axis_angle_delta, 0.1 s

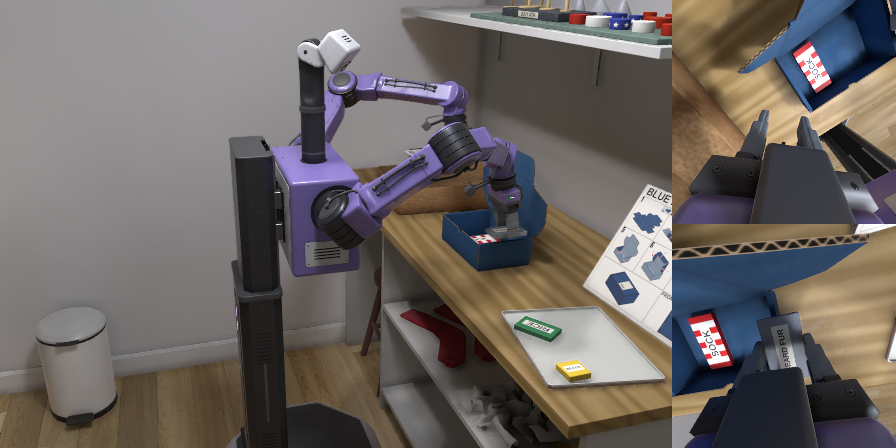R 552 -101 120, 18 -1 -98, 1 -100 1, 54. L 537 197 209, 9 -17 -98, -69 -73 6, 42. Base. Camera -260 -1583 778, 21 91 -37, 97 -23 -1

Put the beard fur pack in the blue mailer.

right position: 0.1 6.0 -0.4; rotation: 0.31 -0.33 0.89 1.0; gripper: 5.1
left position: 0.0 0.0 0.0
base: 0.0 0.0 0.0
